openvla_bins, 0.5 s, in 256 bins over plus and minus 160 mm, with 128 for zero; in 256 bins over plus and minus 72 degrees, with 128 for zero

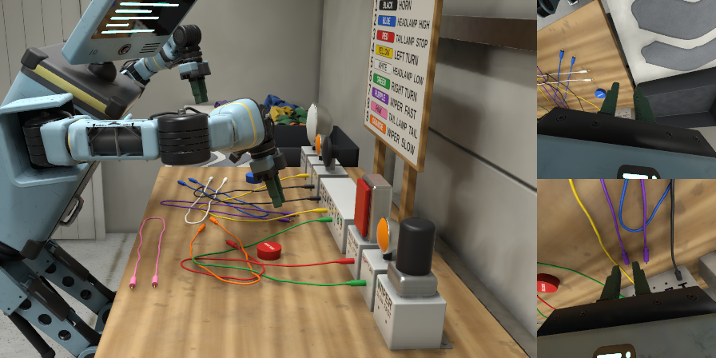R 26 54 1398, 30 93 21, 27 -29 92, 21. L -221 -263 1850, 20 96 17, 45 -25 86, 26. Base. Camera 519, 3 -95 -30

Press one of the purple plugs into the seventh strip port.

120 155 139 128 129 128 42 128 128 128 128 128 128 61 128 128 128
